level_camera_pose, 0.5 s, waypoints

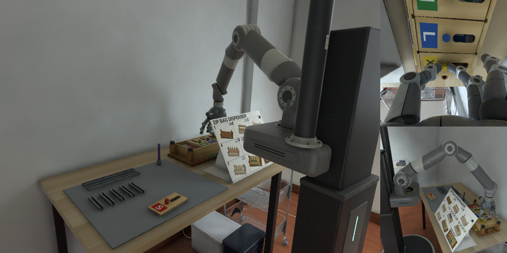R 164 389 1408, -3 100 4, -68 -5 73, 11, tips 0 -16 176, 30 94 176, 0 18 178, -30 94 177. Base. Camera 493, 0 24 97, 100 -2 0
R541597602497600504432495573011t500500500i500500500m500500500r500500500 B500500500

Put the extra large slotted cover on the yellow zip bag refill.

R541598602497600505432495573000t500506498i500501500m500490496r500501500
